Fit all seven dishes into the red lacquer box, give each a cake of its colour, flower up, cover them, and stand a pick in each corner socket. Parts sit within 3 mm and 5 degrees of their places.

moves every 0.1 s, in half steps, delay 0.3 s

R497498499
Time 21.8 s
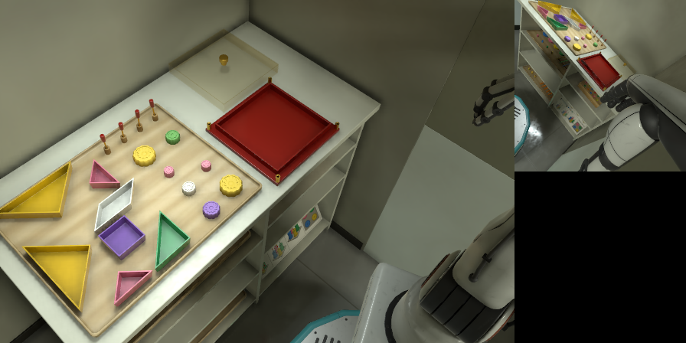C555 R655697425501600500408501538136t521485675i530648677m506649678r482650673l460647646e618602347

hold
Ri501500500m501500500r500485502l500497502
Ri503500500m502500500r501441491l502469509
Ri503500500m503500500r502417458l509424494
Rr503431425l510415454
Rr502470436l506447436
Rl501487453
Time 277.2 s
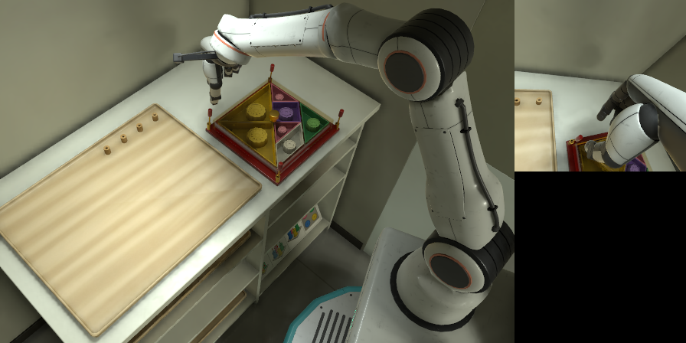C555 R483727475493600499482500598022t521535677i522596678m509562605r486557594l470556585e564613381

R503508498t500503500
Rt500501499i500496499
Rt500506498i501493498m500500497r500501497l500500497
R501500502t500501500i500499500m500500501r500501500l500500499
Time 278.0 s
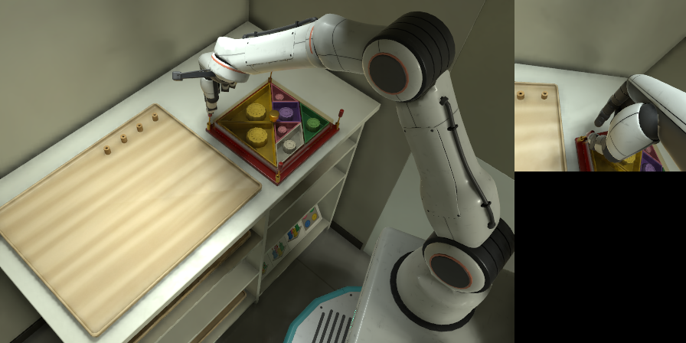C555 R482735474492600499482500598006t522546676i523584678m509561605r486557593l470556583e562615383

R501516497
Rt500499500
hold
Rl501500500
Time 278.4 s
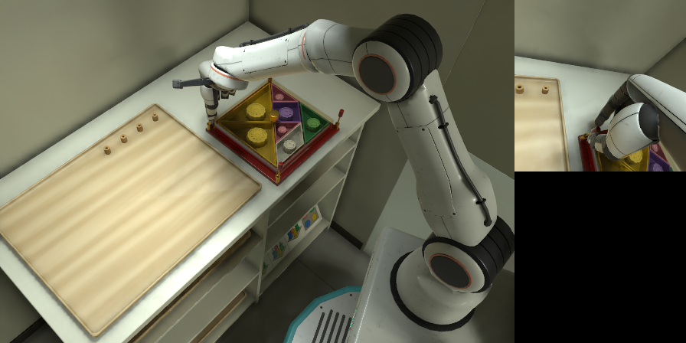C555 R482742475493600498482501598006t521546677i522586678m509562606r486557594l469555584e559618386

Rt500504500i501497500
Rt500505500i501494500
Rt500505500
Rt500505500i500494500
Rt500500499i500498500
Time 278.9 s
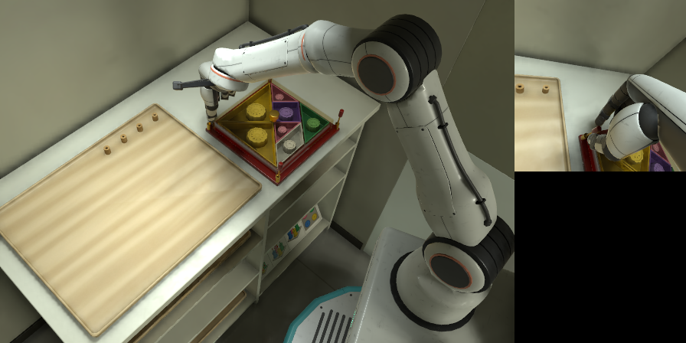C555 R482742475493600498482500598004t522548677i522585678m509562606r486557594l470556585e559618386

Rt500503498i500495498m500500499r500500499l500500499
Rt500507498i501492497m500500496r500500496l500500497
Rt501511497i502491497m500499495l501500496
Rm500500495r500500496l501501496
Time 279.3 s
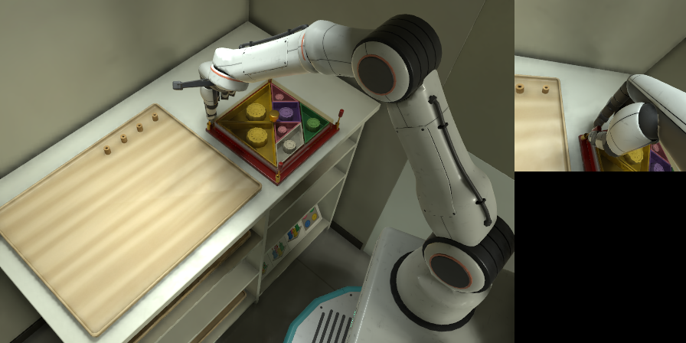C555 R482742475493600498482500598000t521551677i522581679m509562606r486557594l470556585e559618386

Rm500500495r500500496l501501496
Ri501491497m500500495r500500496
Rm500500496r500501496l500501497
Rm500500496r500501496l500501497
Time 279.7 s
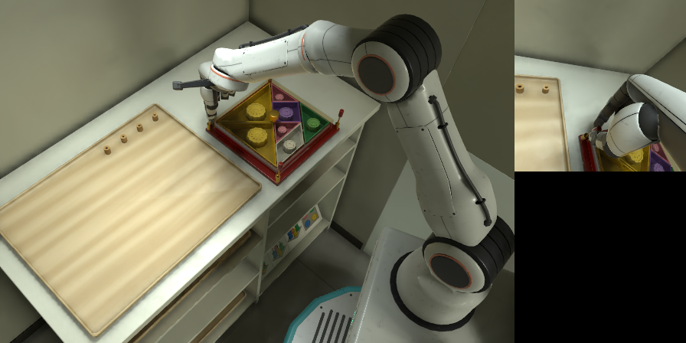C555 R482742475493600498482500598000t521552676i523580678m509561601r486557590l470556581e559618386

R502494499m500500496r499501496l500501497
R503478501m500500496r499501496l500501497
R504460499m500501496l500501497
R501446497502500496500r500502498l500501498
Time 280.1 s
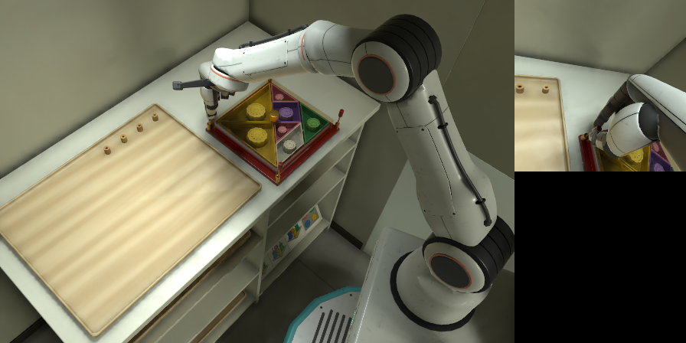C555 R482742475493600498482500598000t521552676i523580678m509562595r486558584l470558576e559618386

R495448496504500492500
R492480496503498491500m500501498r500502499
R492516496502498492500
R496522498501500494500
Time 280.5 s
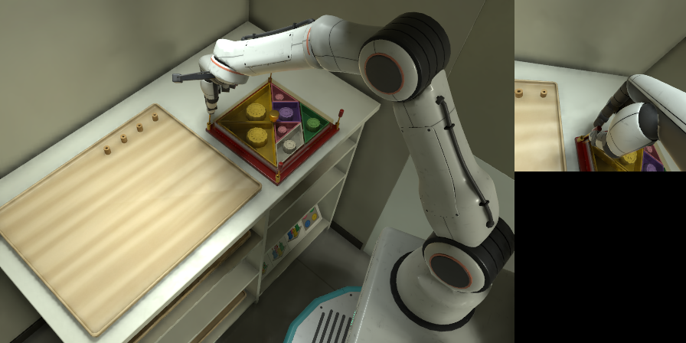C555 R482735475494600499482500598000t521552676i523580678m509563590r486559580l469559573e561615384

R501506497
hold
hold
R501504497503500501500
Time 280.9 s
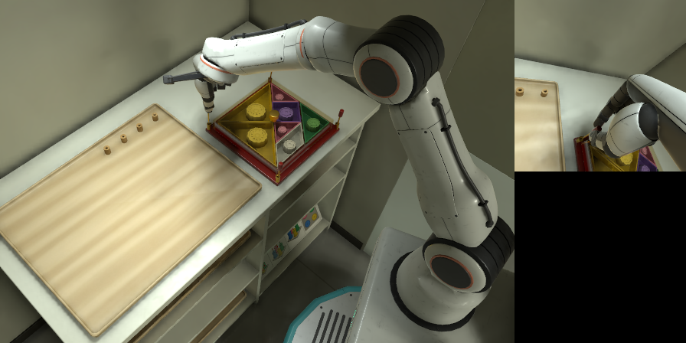C555 R481735474500600501481499598000t521552676i523580678m509564589r486561580l469559572e559617383

R501506494506500501500
R501508494506500501500
R501508497
R501512497503500501500
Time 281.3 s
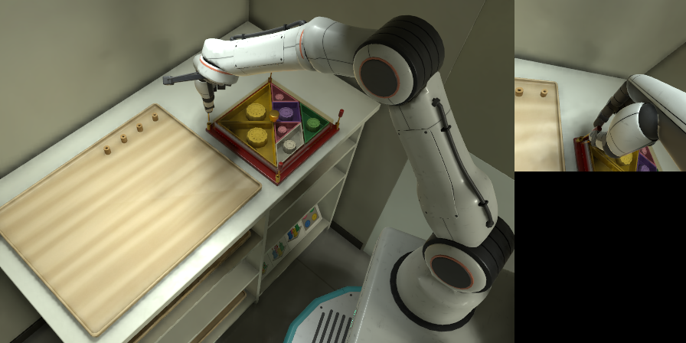C555 R481735474499600502482498598000t521552676i523580678m509564589r486561580l469559572e559617383

R503512498
R503514498
R502516499
R500516500
